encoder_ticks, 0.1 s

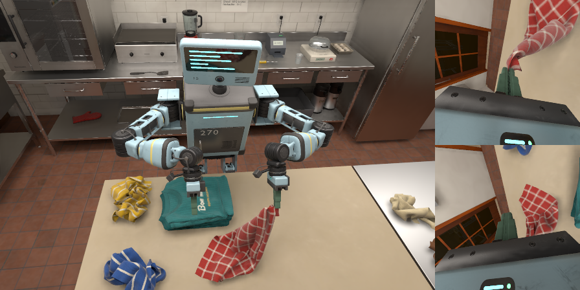R joints 113 35 -86 99 67 -83 -25, 588 -155 1152, 57 0 -82, -82 0 -57, 0. L joints 110 36 -81 100 -114 85 -29, 588 165 1150, 56 -1 -83, -83 2 -56, 2. Torso joints 489. Base. Camera 1168 -161 2004, -74 11 -67, 12 99 3
3337,2443,1069,3175,2815,1104,1765,0,3296,2463,1121,3182,750,3010,1721,2,489,0,0,2048

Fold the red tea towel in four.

3337,2442,1069,3174,2815,1104,1765,4,3296,2464,1122,3182,750,3009,1721,0,489,-2,21,2048
